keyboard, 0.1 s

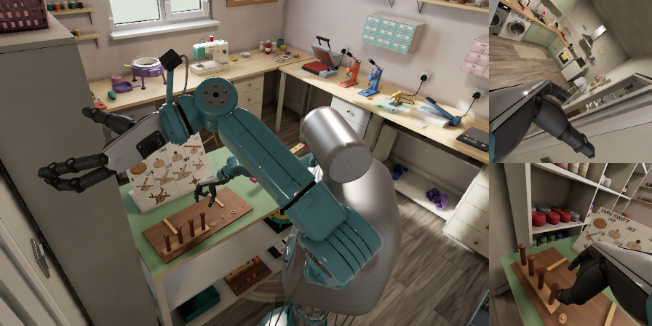R -147 935 945, -18 91 -38, -90 0 43, 30, tips 15 15 124, 15 78 125, 6 44 74. L -247 253 375, -97 7 21, 18 -34 92, 96, tips 15 12 123, 21 -106 124, 4 -106 125. Base. Camera 1120, 2 60 80, 100 -3 0

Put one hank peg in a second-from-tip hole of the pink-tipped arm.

R> f5 x5 thumb 0 5 0 index -1 -5 0
